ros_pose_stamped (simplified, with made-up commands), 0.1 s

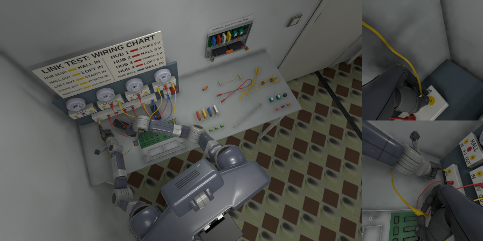R 538 67 163, -12 -12 -98, 70 69 -17, 0, tips 18 35 106, 19 55 108, 6 45 63, -10 43 56, -22 42 50. L 764 236 83, 99 -9 13, -15 -24 96, 0, tips 14 -38 125, 16 -53 126, 6 -44 67, -10 -41 60, -21 -40 54. Base. Camera 34 44 1474, 31 -18 -93, -57 -82 -3
right_pose: {position: {x: 0.5375, y: 0.0665, z: 0.1629}, orientation: {x: -0.382, y: -0.920, z: 0.080, w: 0.033}}
right_gripper: {position: 0.0000}
right_thumb: {thumb_x: 0.0183, thumb_y: 0.0349, thumb_z: 0.1062}
right_index: {index_x: 0.0192, index_y: 0.0551, index_z: 0.1081}
right_middle: {middle_x: 0.0065, middle_y: 0.0447, middle_z: 0.0625}
right_ring: {ring_x: -0.0098, ring_y: 0.0426, ring_z: 0.0558}
right_little: {little_x: -0.0220, little_y: 0.0418, little_z: 0.0505}
left_pose: {position: {x: 0.7639, y: 0.2356, z: 0.0829}, orientation: {x: 0.540, y: 0.377, z: 0.575, w: 0.486}}
left_gripper: {position: 0.0000}
left_thumb: {thumb_x: 0.0136, thumb_y: -0.0382, thumb_z: 0.1248}
left_index: {index_x: 0.0163, index_y: -0.0533, index_z: 0.1260}
left_middle: {middle_x: 0.0065, middle_y: -0.0437, middle_z: 0.0669}
left_ring: {ring_x: -0.0096, ring_y: -0.0413, ring_z: 0.0600}
left_little: {little_x: -0.0212, little_y: -0.0403, little_z: 0.0539}
base: {forward: 0.0000, left: 0.0000, turn_left: 0.000}

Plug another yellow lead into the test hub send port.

right_pose: {position: {x: 0.5375, y: 0.0668, z: 0.1630}, orientation: {x: -0.382, y: -0.920, z: 0.081, w: 0.033}}
right_gripper: {position: 0.0003}
right_thumb: {thumb_x: 0.0193, thumb_y: 0.0469, thumb_z: 0.1010}
right_index: {index_x: 0.0216, index_y: 0.0412, index_z: 0.0981}
right_middle: {middle_x: 0.0065, middle_y: 0.0443, middle_z: 0.0632}
right_ring: {ring_x: -0.0099, ring_y: 0.0428, ring_z: 0.0556}
right_little: {little_x: -0.0215, little_y: 0.0414, little_z: 0.0513}
left_pose: {position: {x: 0.7703, y: 0.2341, z: 0.0836}, orientation: {x: 0.538, y: 0.379, z: 0.575, w: 0.485}}
left_thumb: {thumb_x: 0.0149, thumb_y: -0.0447, thumb_z: 0.1229}
left_index: {index_x: 0.0171, index_y: -0.0470, index_z: 0.1239}
left_middle: {middle_x: 0.0065, middle_y: -0.0437, middle_z: 0.0671}
left_ring: {ring_x: -0.0097, ring_y: -0.0413, ring_z: 0.0601}
left_little: {little_x: -0.0209, little_y: -0.0404, little_z: 0.0539}
base: {forward: -0.0001, left: -0.0001, turn_left: 0.000}
